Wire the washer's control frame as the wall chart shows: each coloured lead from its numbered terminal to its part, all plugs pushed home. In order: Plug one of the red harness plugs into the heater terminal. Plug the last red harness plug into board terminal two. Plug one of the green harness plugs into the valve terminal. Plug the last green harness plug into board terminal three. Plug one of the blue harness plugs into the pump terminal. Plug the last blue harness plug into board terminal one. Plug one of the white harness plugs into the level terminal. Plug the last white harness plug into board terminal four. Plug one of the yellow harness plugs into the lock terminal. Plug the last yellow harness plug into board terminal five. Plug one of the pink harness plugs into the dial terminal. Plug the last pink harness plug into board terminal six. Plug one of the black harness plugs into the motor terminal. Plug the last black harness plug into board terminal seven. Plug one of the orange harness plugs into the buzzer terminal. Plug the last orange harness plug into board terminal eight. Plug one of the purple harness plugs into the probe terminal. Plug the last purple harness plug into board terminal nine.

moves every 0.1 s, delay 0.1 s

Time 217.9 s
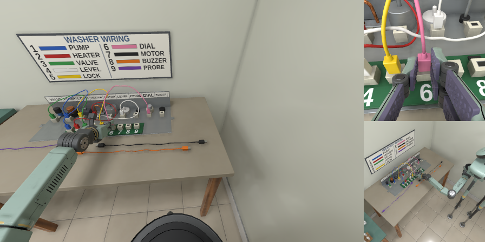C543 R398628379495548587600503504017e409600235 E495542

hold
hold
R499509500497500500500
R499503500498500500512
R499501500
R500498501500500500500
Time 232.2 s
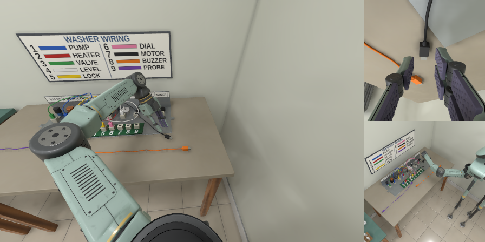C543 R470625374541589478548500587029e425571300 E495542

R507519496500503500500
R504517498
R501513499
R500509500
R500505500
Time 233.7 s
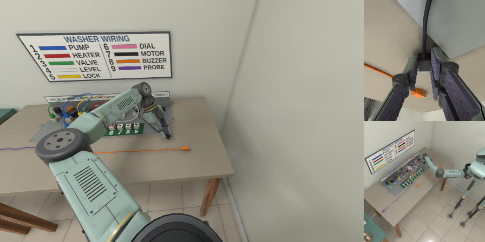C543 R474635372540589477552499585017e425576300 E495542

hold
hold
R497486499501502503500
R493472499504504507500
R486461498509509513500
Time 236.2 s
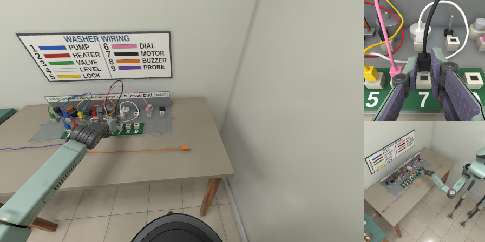C543 R410620379491546588599500511017e409595235 E495542

hold
R500501500
R500504498499500501500
R500508496
R500509498
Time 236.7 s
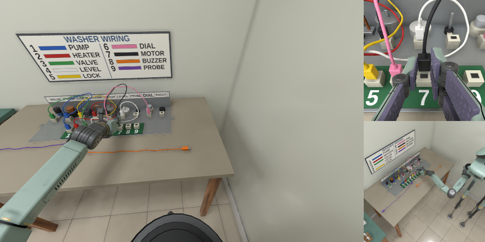C543 R410621379490548587599501511017e409595235 E495542

R500509502
R499508504
R499508504
R500508502
R500510500
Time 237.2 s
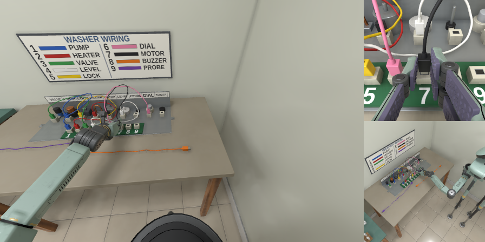C543 R410625380490547588599501511017e409598236 E495542

R500511499
R500513499497500500500
R500514500
R500516500496500499500
R500518500495500499500
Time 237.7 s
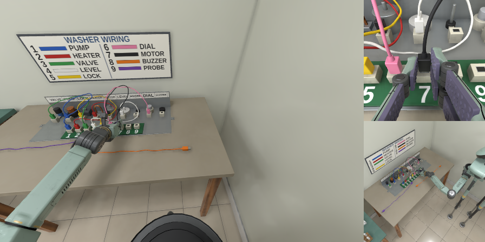C543 R410627380490546588599502510017e409601236 E495542

R500520500
hold
hold
hold
R500509501497499499500
R500503501498499499512
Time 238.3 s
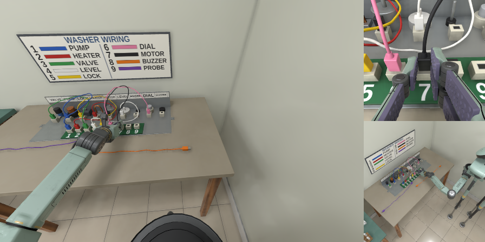C543 R410628380490547588599502510017e409601236 E495542

R500502501
R500501501
Re499494502
R500498498
R501492488
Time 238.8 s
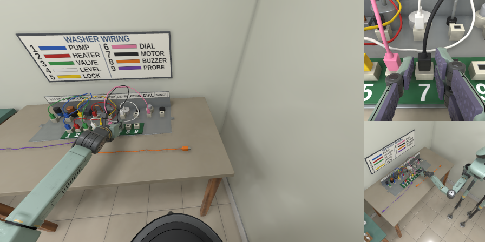C543 R410628379490548587599502511029e409600236 E495542

R502482476498501500500
R502465467495500500500e499458474
R504453464490499499500
R509454464483496498500
R516462466478493497500
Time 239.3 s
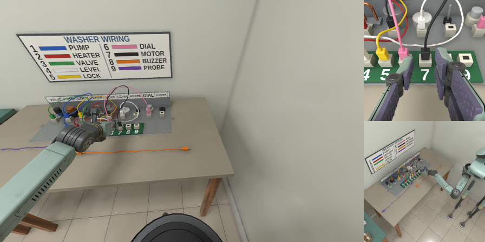C543 R412613365489557582599502512029e410585226 E495542

R527477472476486496500e509429517
R534491478476479495500e509439532
R540499481477475493500e505462545
R540502483479474491500e502482551
R542504485480474489500e502492554
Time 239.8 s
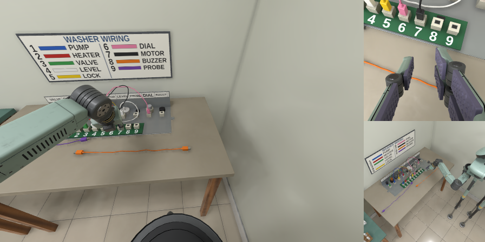C543 R428604352477586546590501543029e413554235 E495542

R544504487480474488500e502500556
R545505490482473486500e503506554
R545506494484473484500e505505546
R546507496485474482500
R546507499487474482500
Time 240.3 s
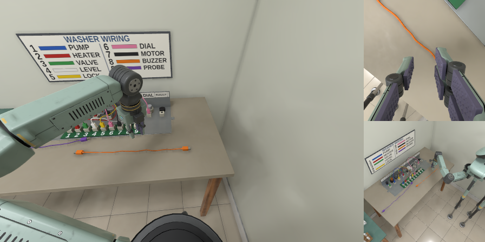C543 R451607347489599507560501580029e413553261 E495542

R546507502490475481500
R548508504492475480500
R547511505494475479500
R548515506495475479500
R543520506498478481500
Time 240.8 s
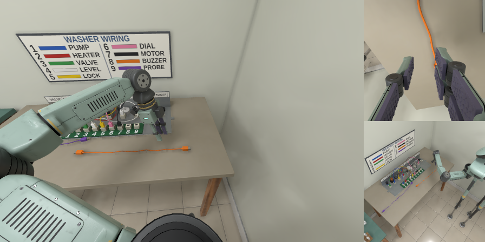C543 R476612349525597495518500598029e415559274 E495542

R538524505500481484500
R527523503501486488500
R518520502501491492500
R509512501e497514498
hold
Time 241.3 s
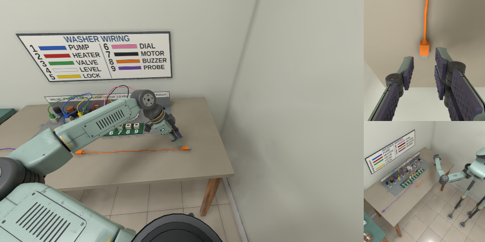C543 R492623351547588504491500600029e412570274 E495542

hold
R500500500
R501501500
R505506501500501499500
R509511501500503499500
R511516501
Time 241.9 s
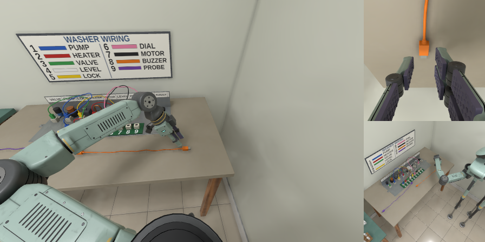C543 R493625351547588504491500600029e412573275 E495542

R510519501500502500500
R506519500
R503516500
R502512500
R501509500
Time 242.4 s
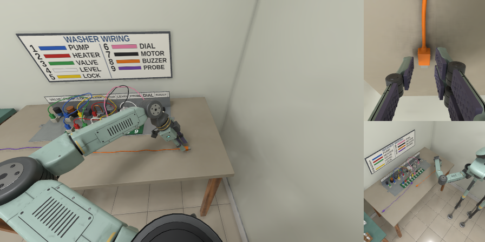C543 R497634352548588502494500600029e413577278 E495542

hold
hold
R500500500501500500471
hold
hold
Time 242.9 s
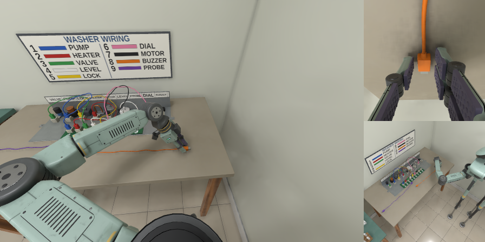C543 R497636352548588503494500600027e413578278 E495542

hold
hold
hold
hold
hold
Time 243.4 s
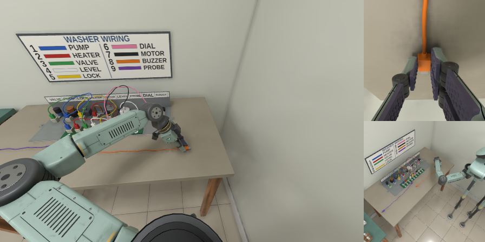C543 R497636352548588503494499600017e413578278 E495542

R498488501500504503500
R496476501500508508500
R493471502501514515500
R492472503502520521500
R490476505504522524500
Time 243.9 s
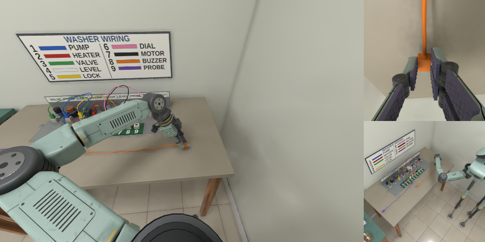C543 R495628352537593499506499600017e416569283 E495542

R490479505506523524500
R488482506508523523500e518474514
R487484507510523522500e512489511
R485486509512523521500e506494505
R484487509514523520500e500500500
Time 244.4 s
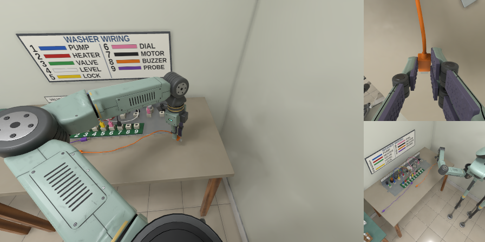C543 R489617355494600503547500588017e426553292 E495542

R483488510516523519500e496499493
R482489511518523518500e493494484
R481490512519523516500e486503479
R481491513520523514500e479516474
R481492517521523512500e477518467
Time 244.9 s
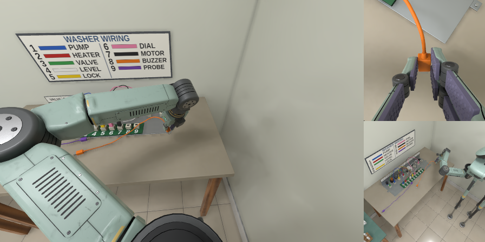C543 R480610360470587540580500560017e423552287 E495542

R481492522522522510500
R481491531522522508500
R482493541521520506500
R486495551517516503500e491526489
R489498558512511502500e498523509
